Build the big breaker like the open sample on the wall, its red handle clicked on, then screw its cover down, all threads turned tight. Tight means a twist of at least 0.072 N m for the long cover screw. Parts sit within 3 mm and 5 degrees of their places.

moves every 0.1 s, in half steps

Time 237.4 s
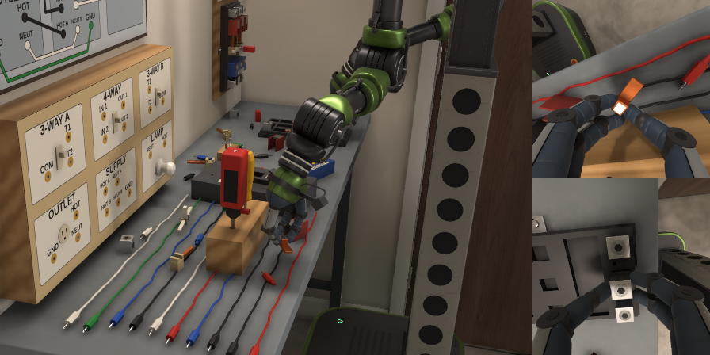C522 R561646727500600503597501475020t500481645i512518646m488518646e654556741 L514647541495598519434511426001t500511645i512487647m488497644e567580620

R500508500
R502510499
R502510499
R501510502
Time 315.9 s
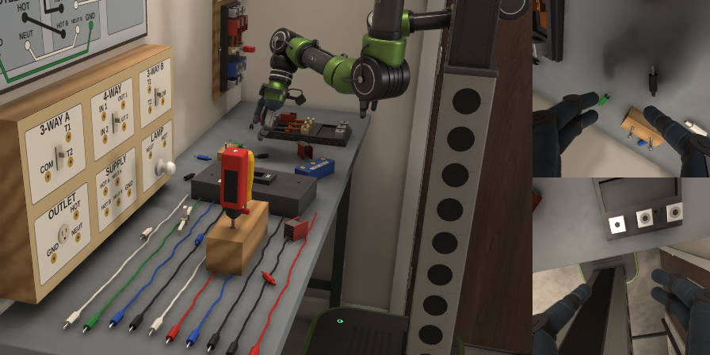C522 R576630710499600500535500594069t500457645i512543647m488542647e664551713 L501639684469591528514533407051t500535645i512466647m488466647e567585616

L489502399533400485500
L489500399533402485500
L490498401532402483500
L490496401531402482500
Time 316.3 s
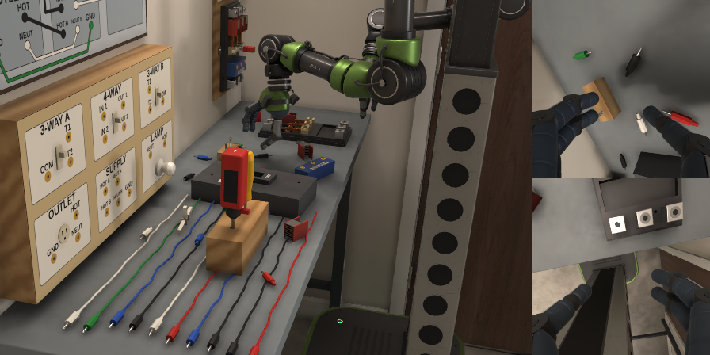C522 R576630710499600500535500594069t500457645i512543647m488542647e664551713 L499639667462589525563545437051t500535645i512466647m488466647e575584610

L491494403531400482500
L491492403530400480500
L491492403530400480500
L492490400530400480500
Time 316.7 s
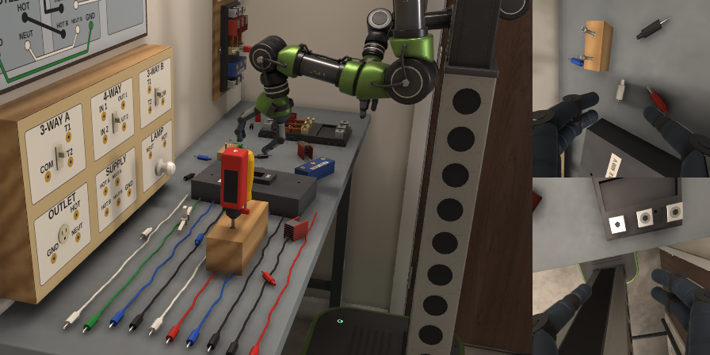C522 R576630710499600500535500594069t500457645i512543647m488542647e664551713 L498638651460590518590542490051t500535645i512466647m488466647e583583610

L492490400528402481500
L494490396528402481500
L496490395530402480500
L498492392530400480500
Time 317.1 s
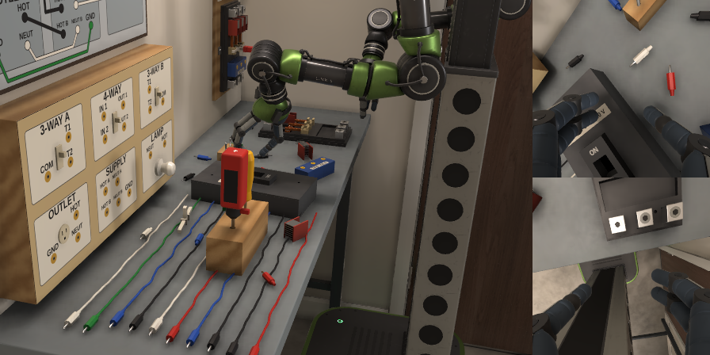C522 R576630710499600500535500594069t500457645i512543647m488542647e664551713 L497637634462592511584529547051t500535645i512466647m488466647e589582616

L502492390530400480500
L507496386529400478500
L514496382529402478500
L523500379528400481500
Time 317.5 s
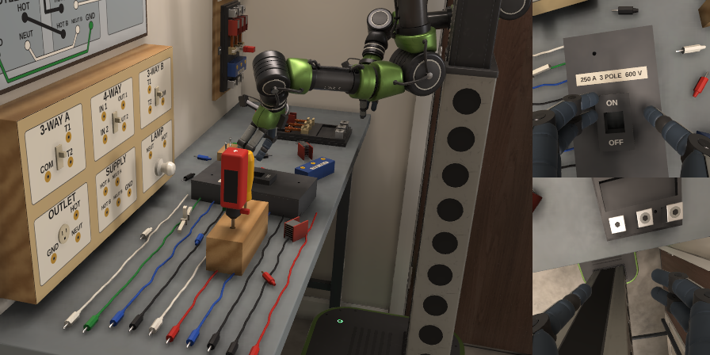C522 R576630710499600500535500594069t500457645i512543647m488542647e664551713 L498636615469595508546508588051t500535645i512466647m488466647e588582625

L536502376526400482500
L550506372525400483500
L561508368524400481500
L570510363523400479500
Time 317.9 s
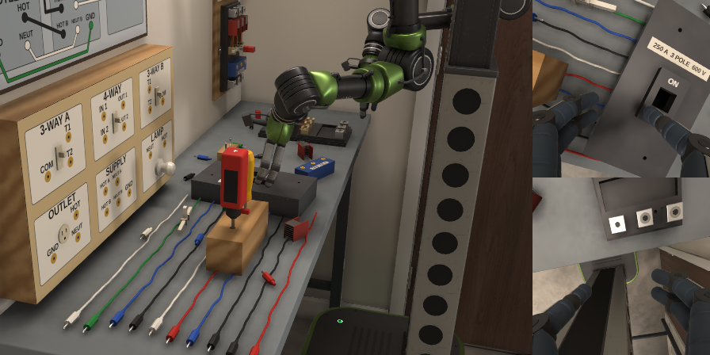C522 R576630710499600500535500594069t500457645i512543647m488542647e664551713 L506637594475597506491491599052t500535645i512466647m488466647e583582633

L573514361522402478500
L571518357519406473500
L563522360516414472500
L548528381511430472500
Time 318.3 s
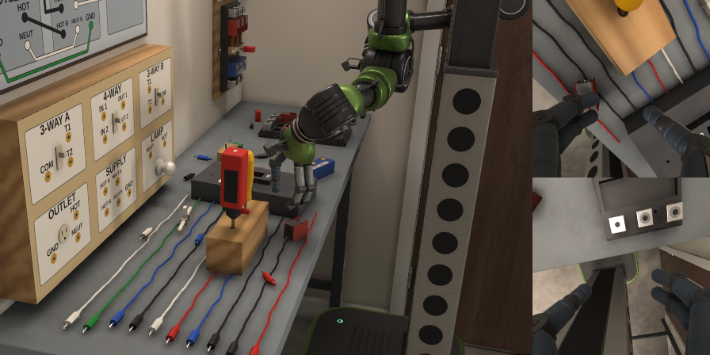C522 R576630710499600500535500594069t500457645i512543647m488542647e664551713 L517640571485599507441485579052t500535645i512466647m488466647e573583632

L531534412508450479500
L516528449503472486500
hold
L503504493498496497500
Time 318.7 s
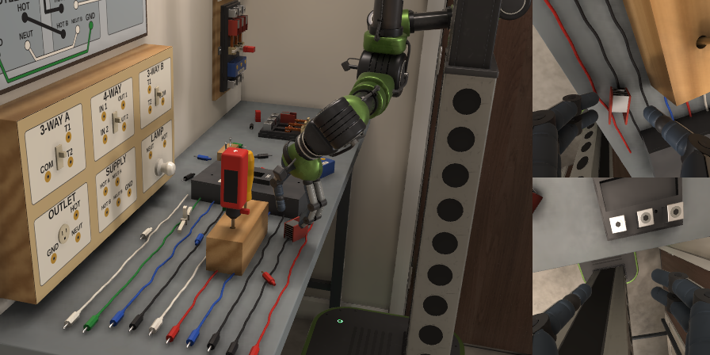C522 R576630709499600500535500594069t500457645i512543647m488542647e664551713 L521644562492599509427488567052t500535645i512466647m488466647e569584625

hold
hold
hold
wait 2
L498500501
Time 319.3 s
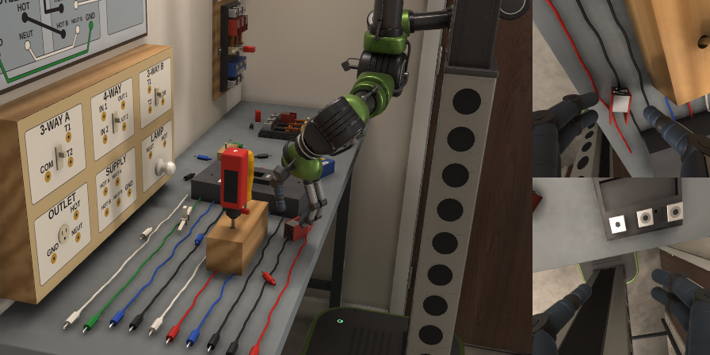C522 R576630710499600500535500594069t500457645i512543647m488542647e664551713 L521644562492599508427489567052t500535645i512466647m488466647e569584625

hold
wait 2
L499512503t500496500i500504500m500505500
L500522504500502500500i500505500
L500532504t500495500i500505500m500505500
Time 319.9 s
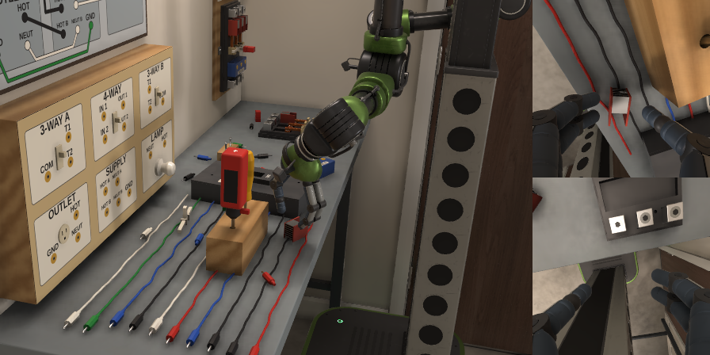C522 R576630710499600500535500594069t500457645i512543647m488542647e664551713 L520645562492599508427489567046t500532645i512468647m488469647e569584625

L501532502t500495500i500505500m500505500
L501524502t500495500i500505500m500506500
Lt500495500i500505500m500506500
Lt500496500i500505500m500506500
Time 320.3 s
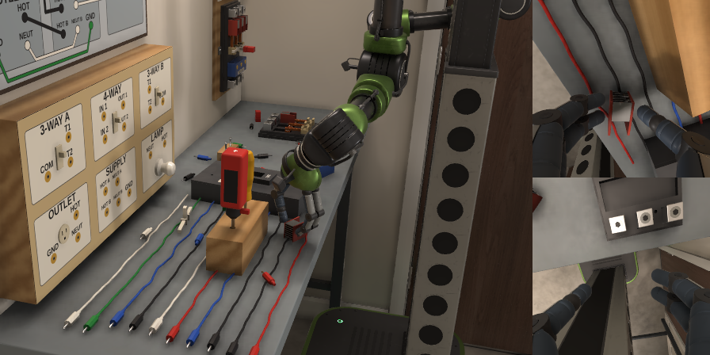C522 R576630710499600500535500594069t500457645i512543647m488542647e664551713 L521650562492599508427489568035t500526645i512474647m488475647e569584625

Lt500496500i500505500m500506500
Lt500496500i500505500m500506500
Lt500496500i500505500m500506500
Lt500496500i500505500m500506500
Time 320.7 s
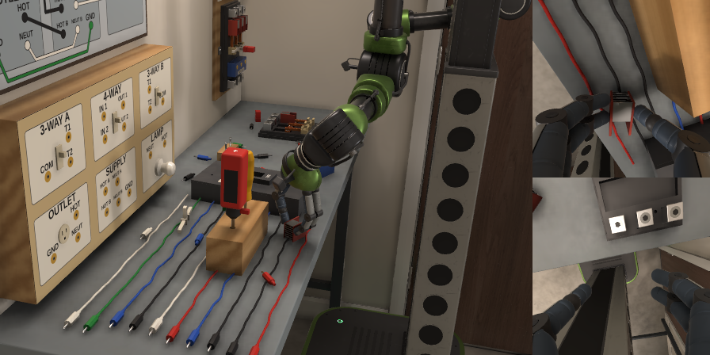C522 R576630710499600500535500594069t500457645i512543647m488542647e664551713 L521650562492599508427489568025t500522645i512479647m488480647e569584625

Lt500501500i500505500m500501499
Lt500497499i500502499m500503499
L500498500t500493498i500503499m500505498
L500490500t500489497i500505498m500507498
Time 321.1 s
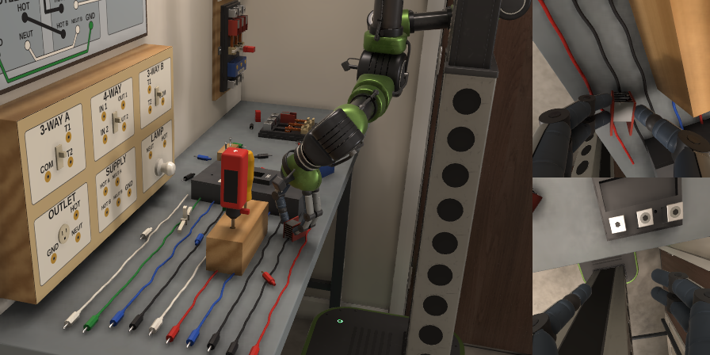C522 R576630710499600500535500594069t500457645i512543647m488542647e664551713 L521650562492599508427489568024t500523645i512481647m488482647e569584625

L500478500
L500462500i500507497m500508497
L500454500
L500462500
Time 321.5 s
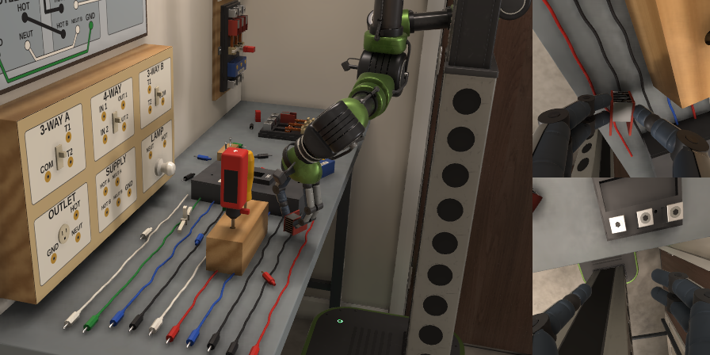C522 R576630710499600500535500594069t500457645i512543647m488542647e664551713 L521645562492599508427489568023t500521645i512481646m488482647e569584626

L498478501
L499492503
hold
hold
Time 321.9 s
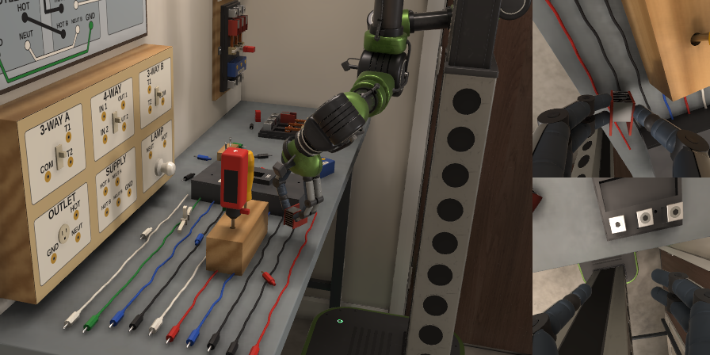C522 R576630710499600500535500594069t500457645i512543647m488542647e664551713 L521642562492599508427489568023t500521645i512481646m488482647e569584626

hold
L499478514499502498500
L496460533500506496500
L492448572499516491500
L485450611501524486500
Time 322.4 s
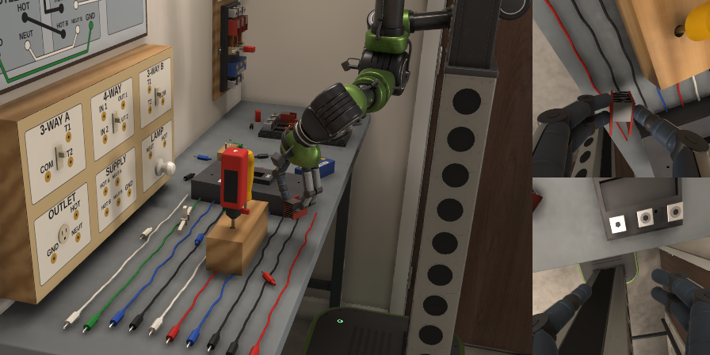C522 R576630709499600500535500594069t500457645i512543647m488542647e664551713 L520637567495600508429491570023t500521645i512481646m488482647e571584628

L479460641505530481500
L476468654507534477500
L473478658509538476500
L474486660510538478500
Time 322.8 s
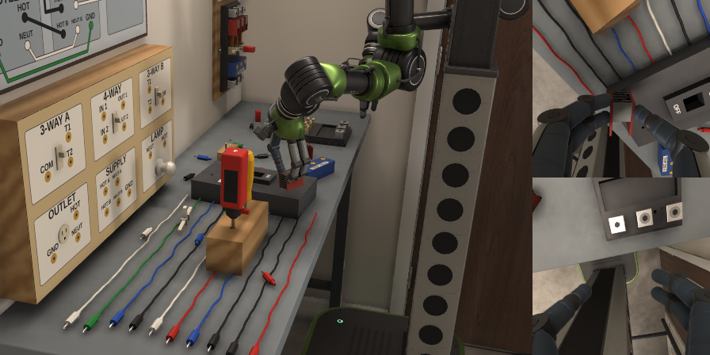C522 R576630710499600500535500594069t500457645i512543647m488542647e664551713 L517632591508599510443497582023t500521645i512481646m488482647e581582633

L474490660512538481500
L477494660514536485500
L483496662514534489500
L485498663514532492500
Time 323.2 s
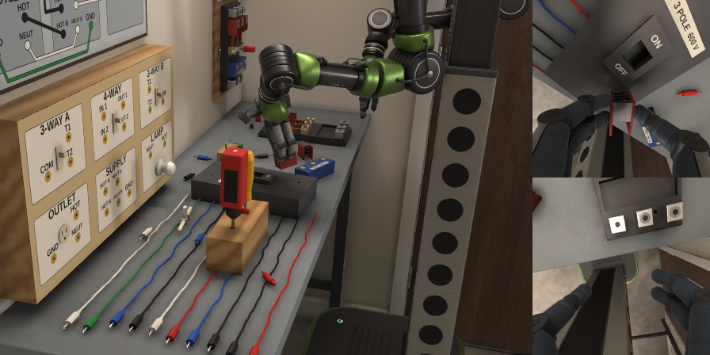C522 R576630710499600500535500594069t500457645i512543647m488542647e664551713 L513630617521597512461497592023t500521645i512481646m488482647e588582626

L492498663512530497500
L495498664511528503500
L501500665509528507500
L503502666506526510500
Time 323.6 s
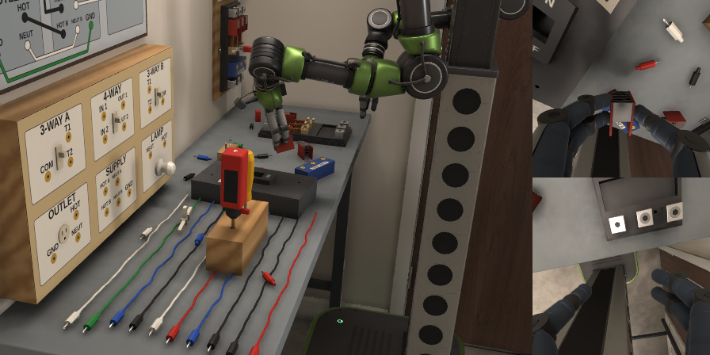C522 R576630710499600500535500594069t500457645i512543647m488542647e664551713 L512630643523596513477493597023t500521645i512481646m488482647e589582617

L505502665507524512500
L507502664506522515500
L507502664506522515500
L508502665505522516500
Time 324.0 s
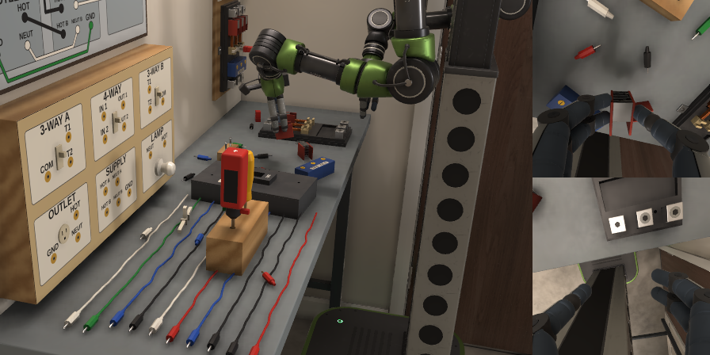C522 R576630710499600500535500594069t500457645i512543647m488542647e664551713 L513630670518598511491490599023t500521645i512481646m488482647e583583610

L506502666505522516500
L508504665504522514500
L508506665502522515500
L510508664502524515500
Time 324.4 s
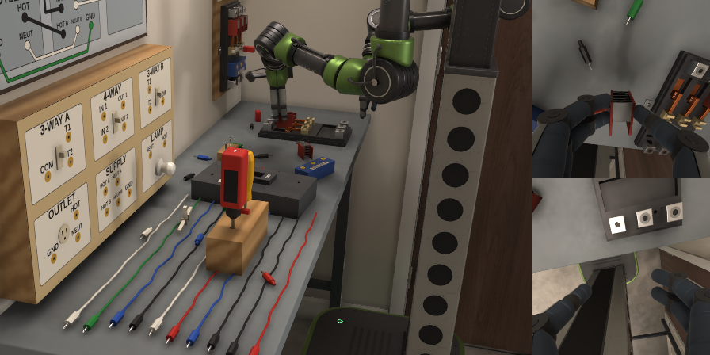C522 R576630710499600500535500594069t500457645i512543647m488542647e664551713 L515631697511599510505489599023t500521645i512481646m488482647e570585614

L508510665502524515500
L510512664502522515500
L508520661499522514500
L508532649499520514500
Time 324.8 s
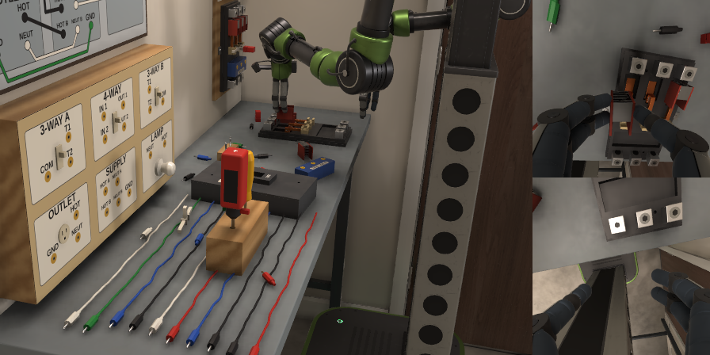C522 R576630710499600500535500594069t500457645i512543647m488542647e664551713 L516633723504600509519490598023t500521645i512481646m488482647e558584629

L506548608
L503558563501508506500
L500546523
L499526505
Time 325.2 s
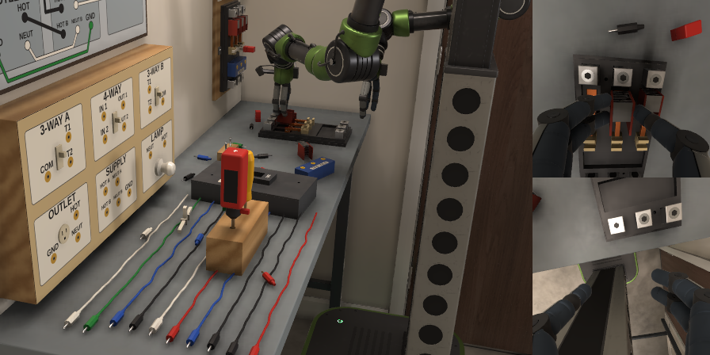C522 R576630710499600500535500594069t500457645i512543647m488542647e664551713 L517642738500600508526492596023t500521645i512481646m488482647e554581640

hold
hold
hold
hold
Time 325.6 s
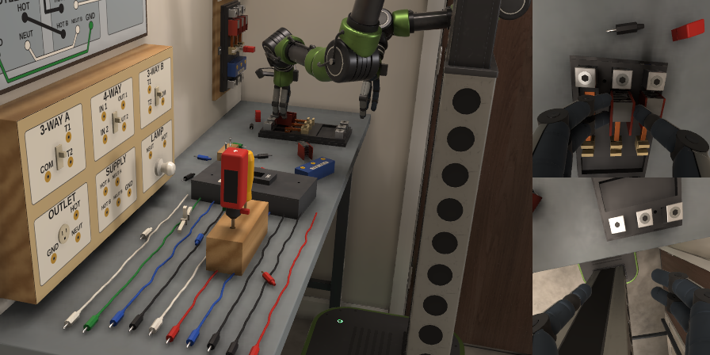C522 R576630710499600500535500594069t500457645i512543647m488542647e664551713 L517643738500600509526492596023t500521645i512481646m488482647e553581640

hold
L500498496498500501500
L500500496
L500506496
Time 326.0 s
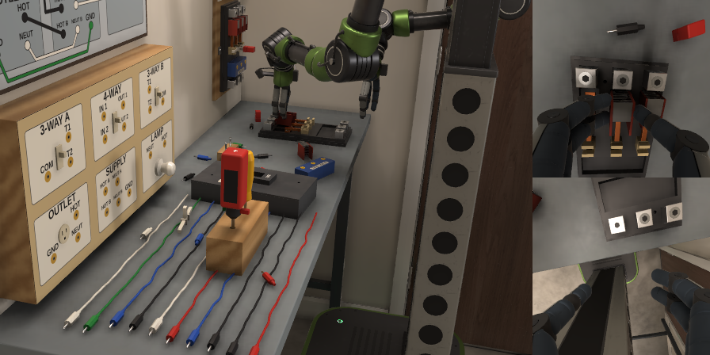C522 R576630710499600500535500594069t500457645i512543647m488542647e664551713 L517643737500600508526492596023t500521645i512481646m488482647e553581640

L501510497t500491497i500506499m500508498
L500512500
L500512500
L500512500
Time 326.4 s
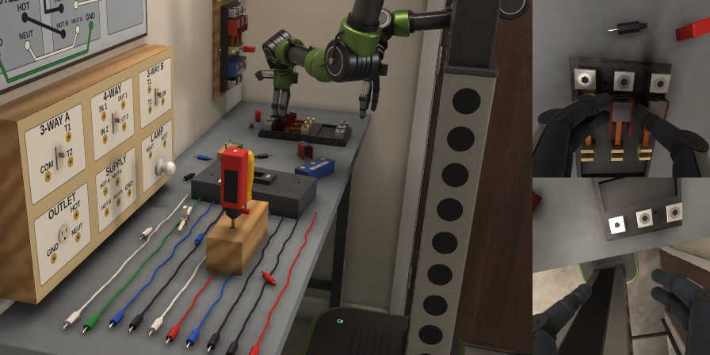C522 R576630710499600500535500594069t500457645i512543647m488542647e664551713 L517645737500600508526492596023t500521645i512481647m488481647e553581641

L501510497
L501498497
hold
hold
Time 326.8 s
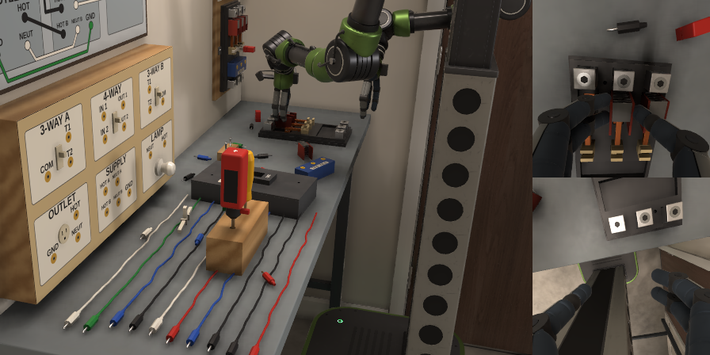C522 R576630710499600500535500594069t500457645i512543647m488542647e664551713 L517645737500600508526492596023t500520645i512480647m488481647e553581641

hold
hold
hold
L501496497
